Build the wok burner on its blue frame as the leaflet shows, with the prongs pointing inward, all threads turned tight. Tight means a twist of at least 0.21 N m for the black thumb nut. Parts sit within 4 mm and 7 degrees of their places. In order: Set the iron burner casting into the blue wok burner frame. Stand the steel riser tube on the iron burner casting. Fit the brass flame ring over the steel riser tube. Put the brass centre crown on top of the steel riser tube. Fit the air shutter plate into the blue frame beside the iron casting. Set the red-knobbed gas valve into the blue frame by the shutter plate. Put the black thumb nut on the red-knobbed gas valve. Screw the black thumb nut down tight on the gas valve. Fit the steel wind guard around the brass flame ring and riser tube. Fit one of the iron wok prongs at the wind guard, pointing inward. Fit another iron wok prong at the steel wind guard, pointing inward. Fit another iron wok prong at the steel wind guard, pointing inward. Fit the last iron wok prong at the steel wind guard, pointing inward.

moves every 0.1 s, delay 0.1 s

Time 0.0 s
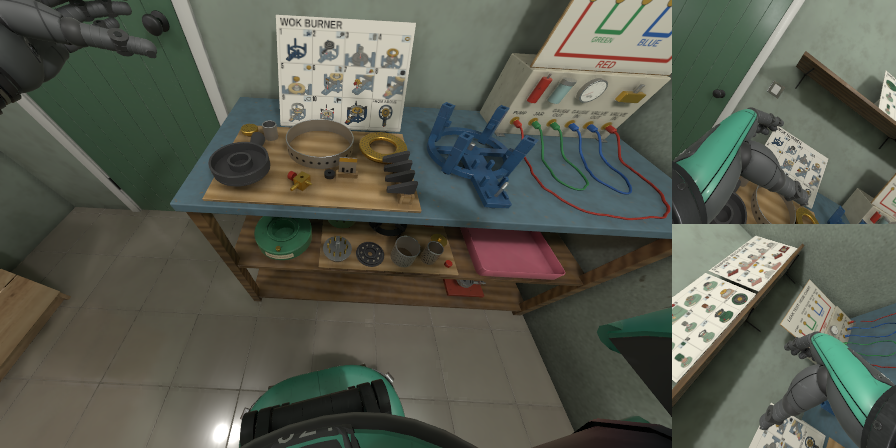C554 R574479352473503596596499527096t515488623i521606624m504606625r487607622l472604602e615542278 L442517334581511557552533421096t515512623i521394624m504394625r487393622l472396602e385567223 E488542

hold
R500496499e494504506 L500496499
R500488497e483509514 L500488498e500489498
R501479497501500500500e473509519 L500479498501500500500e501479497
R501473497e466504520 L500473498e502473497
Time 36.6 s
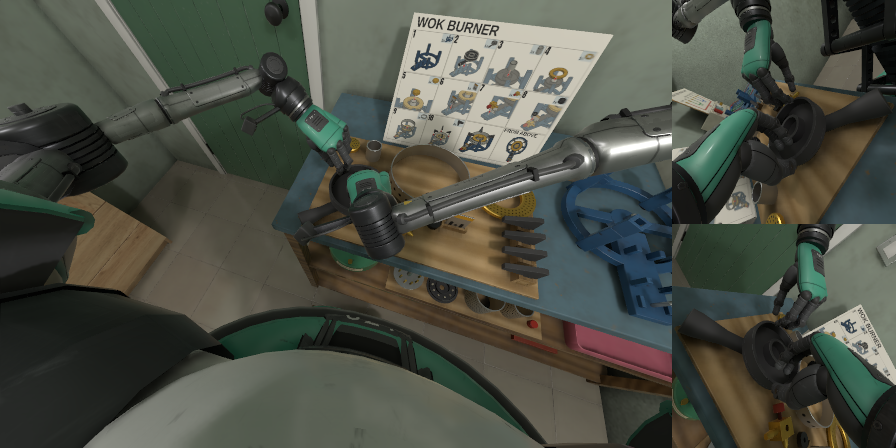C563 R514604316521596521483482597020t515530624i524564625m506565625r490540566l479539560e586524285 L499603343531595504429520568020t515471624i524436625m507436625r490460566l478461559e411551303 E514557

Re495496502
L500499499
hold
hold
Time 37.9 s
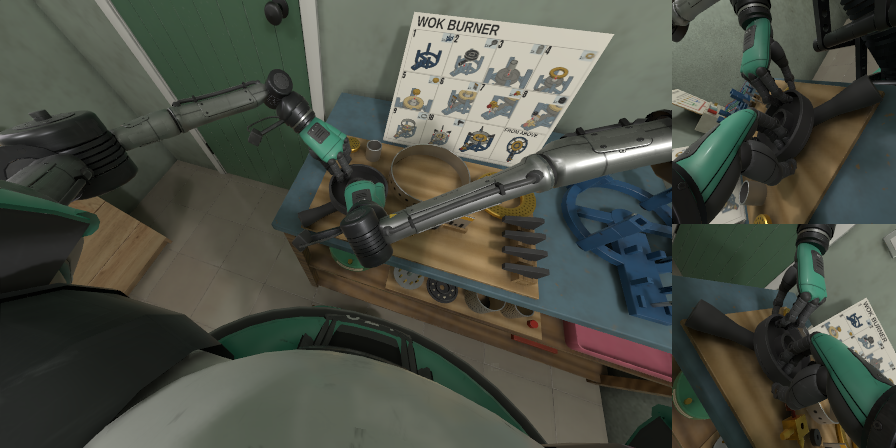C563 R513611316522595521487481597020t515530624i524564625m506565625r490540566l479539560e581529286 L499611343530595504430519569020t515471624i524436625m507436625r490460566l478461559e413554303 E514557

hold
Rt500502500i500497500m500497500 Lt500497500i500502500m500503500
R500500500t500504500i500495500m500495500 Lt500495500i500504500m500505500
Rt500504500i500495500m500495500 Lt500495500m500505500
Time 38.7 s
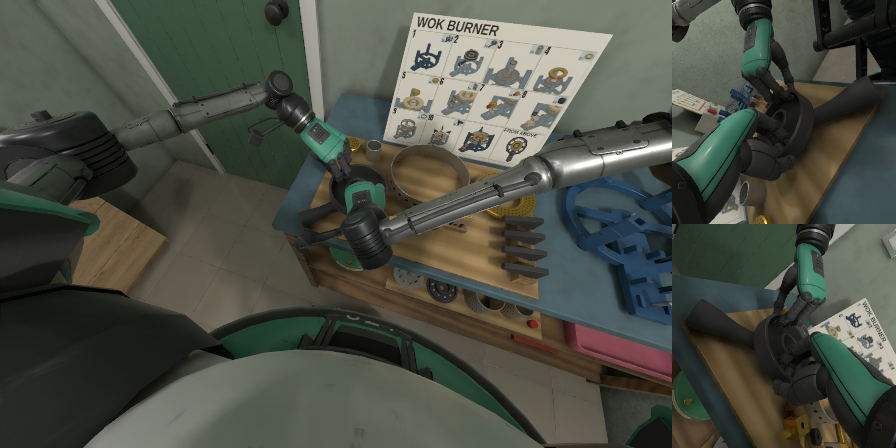C563 R514611316522595522487481597008t515535624i524557626m506558626r490540566l479539560e581529287 L499611343530595504430519569007t515464624i524441626m507443625r490460566l478461559e413554303 E514557

Rt500504500i499499499 Lt499500500i500507500m500501500
Rt500502500 Lt500498499i499505499m500502499
Rt501515494i498488496m499490495r500500499l500500499 Lt502481493i498509496m499510495r500500499l501500499
Rt504529485i496480492m498482490r500500497l500500497 Lt504465483i496515492m498517490r500500497l501500497
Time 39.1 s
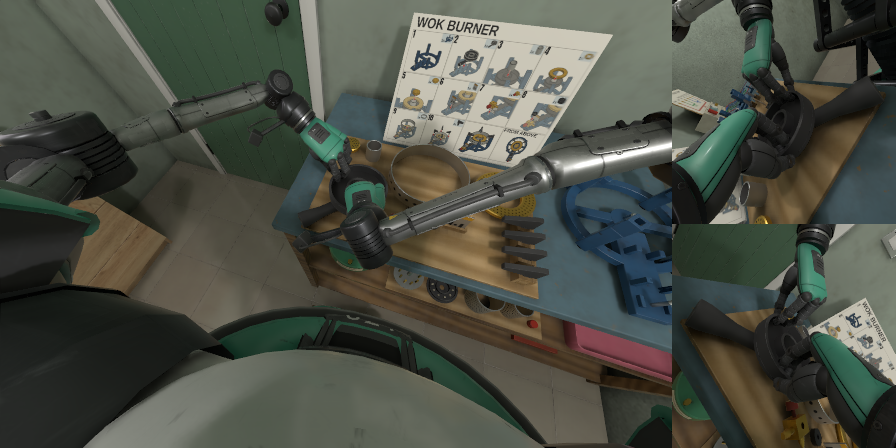C563 R514611316522595522487481597004t515538624i524557626m507557626r490540566l479539560e581529287 L499611343531595504430519569004t515464625i524445627m507445626r490460566l478461559e413554303 E514557

Rt506539475i494474487m498477486l501500497 Lt506457474i495521489m497522486
Rm497479487r500500497 Lr500500497l501500497
Rt505539476r500500497l501501498 Lm497522486r500500497
Rt506539476m498479487l500500498 Ll500500498
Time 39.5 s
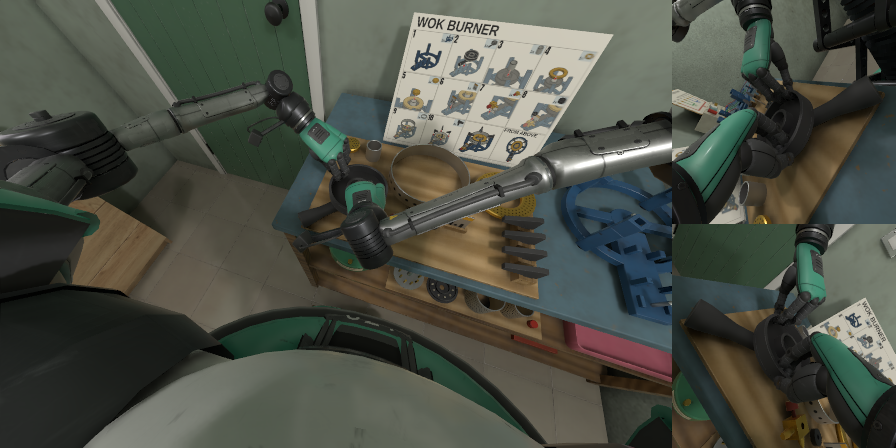C563 R514611316521595522487481597000t515541623i524554626m507555625r490540563l479539557e581529287 L499611343530595504430519569000t515460624i523446625m507446625r490460563l479461556e413554303 E514557

Rr500500497l500500498 Li496521489m497523486r500500497l500500498
Ri494476488l500500498
R500498500r500501497l500501498 L500498500r499499497l500499498
R501486500499499499500 L499486500500498500500
R502473500500496499500l500501498 L499473499500496500500t506462477i496520490m498522486l500499498
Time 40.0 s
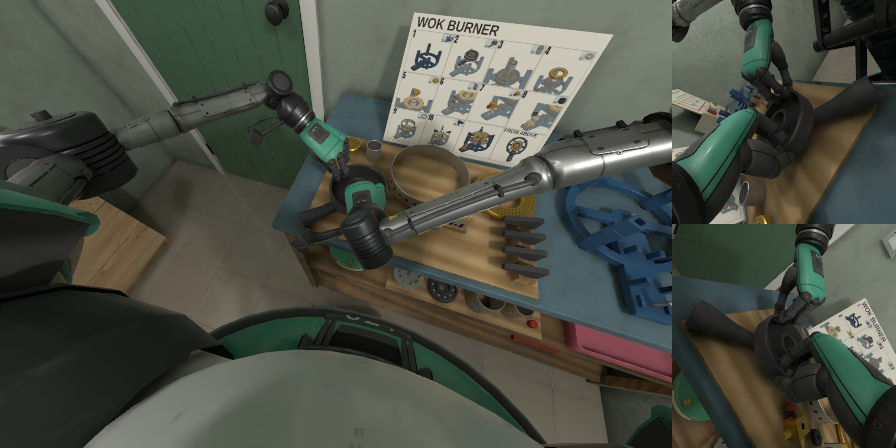C563 R514611316521595522487480597000t515540623i524554626m506555625r491540559l479540554e581529287 L499611343530595504430519569000t515460624i523446625m507446626r491460559l479461554e413554303 E514557

R504466499500493500500r499501499e518474491 L498465497501493500500t506461477r500499498
R506469498500490500500e520474488 L496468493501490500500t507459475i495521489m498523485l500499499
R508475499500489500500e521476486 L496474493500488500500t506459475i494520490r500499499
R508480500501488500500r500501499l500501499e522481485 L496478494500488499500r500498499e489494495
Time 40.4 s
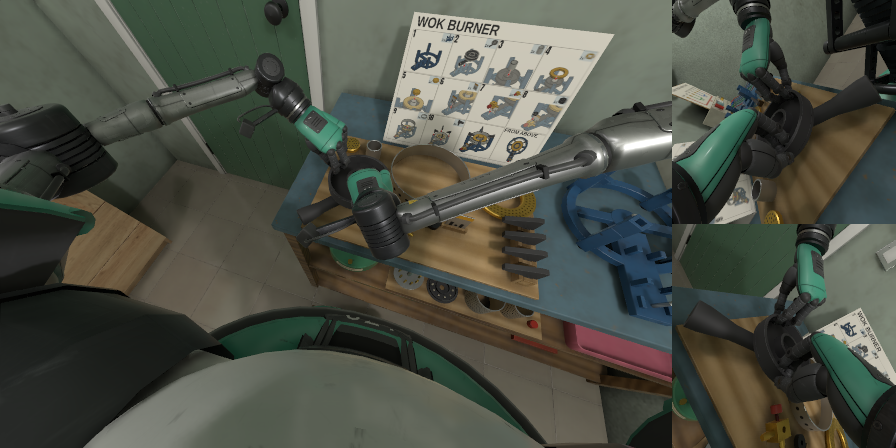C563 R515602315520595522481482596000t515540623i524554626m506555625r490541557l478541552e587521283 L498603342529595506426519564000t516460624i525446625m506446626r490459556l479459551e407550301 E514557

R508483501500488500500e522484484 L496481494500488499500e482489489
R508485501500488500500e521486483 L496483493501487499500e488491493
R508485501500488500500e520486482 L496483492501487500500e483488489
R508486501500488500500e519487482 L497484492500488500500e485489489
